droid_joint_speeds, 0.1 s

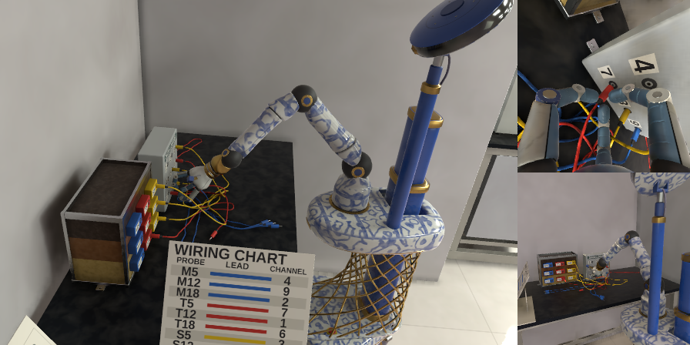R joints 14 38 21 100 68 -19 -9, 726 -25 57, 75 -14 -65, 17 -91 39, 18, tips 0 -17 132, 15 8 132, -14 8 133. Torso joints 467. Base. Camera 710 1411 990, -17 -85 -50, -99 15 7

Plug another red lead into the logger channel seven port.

[0.00, 0.00, 0.00, 0.00, 0.00, 0.00, 0.00, 0.86, 0.000, 0.000, 0.000, 0.000, 0.000, 0.000, 0.000, 0.000, 0.000, 0.000, 0.000, 0.000, 0.00]
